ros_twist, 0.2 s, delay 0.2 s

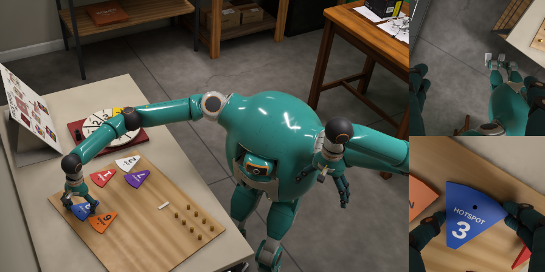R 564 -514 25, 2 -1 -100, 28 -96 1, 80, tips 0 -52 145, 12 43 147, -12 47 146. L 329 291 411, 0 0 -100, 0 -100 0, 126, tips 0 75 145, 12 -74 147, -12 -74 147. Base. Camera 1294 468 1426, -64 -39 -67, -54 84 3

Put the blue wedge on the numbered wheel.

right_twist: {linear: {x: 0.000, y: 0.000, z: 0.000}, angular: {x: 0.00, y: 0.00, z: 0.00}}
right_gripper: {position: 0.063}
right_thumb: {thumb_x: 0.000, thumb_y: 0.036, thumb_z: -0.001}
right_index: {index_x: 0.000, index_y: -0.017, index_z: 0.001}
right_middle: {middle_x: 0.000, middle_y: -0.009, middle_z: -0.004}
left_twist: {linear: {x: 0.000, y: 0.000, z: 0.000}, angular: {x: 0.00, y: 0.00, z: 0.00}}
left_gripper: {position: 0.126}
left_thumb: {thumb_x: 0.000, thumb_y: 0.000, thumb_z: 0.000}
left_index: {index_x: 0.000, index_y: 0.000, index_z: 0.000}
left_middle: {middle_x: 0.000, middle_y: 0.000, middle_z: 0.000}
cmd_vel: {linear: {x: 0.000, y: 0.000}, angular: {z: 0.00}}
